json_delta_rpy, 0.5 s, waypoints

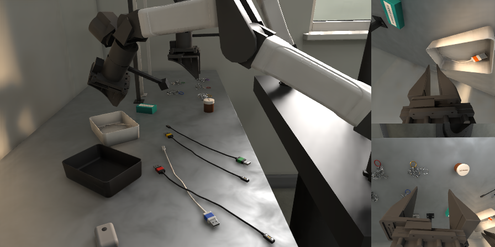R 391 -265 109, -2 2 -100, 5 100 2, 75. L 615 -22 85, 54 -34 -77, -10 88 -46, 16. Camera 368 718 335, 7 -92 -39, -100 -6 -2

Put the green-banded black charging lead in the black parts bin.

{"right": {"position": {"x": 0.0, "y": -0.2, "z": 0.1}}, "left": {"position": {"x": -104.1, "y": 40.6, "z": -1.4}, "rotation": {"roll": 17.1, "pitch": 11.5, "yaw": -20.8}, "grip": 0.35}}
